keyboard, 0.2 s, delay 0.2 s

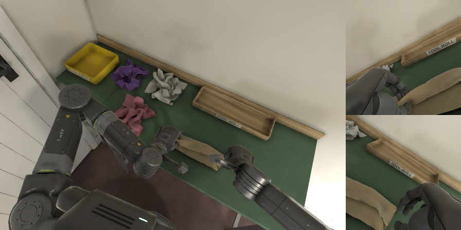R 225 704 239, -15 98 9, 45 -1 89, 17, tips 15 31 124, 24 63 125, 6 63 125, -10 41 66, -21 39 60. L 42 732 331, 25 93 27, -30 34 -89, 7, tips 16 -37 123, 23 -59 125, 6 -59 124, -10 -42 57, -22 -41 52. Base. Camera 775, 3 85 52, 100 -4 0

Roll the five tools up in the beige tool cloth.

L> x3 thumb 0 -1 0 index 0 1 0
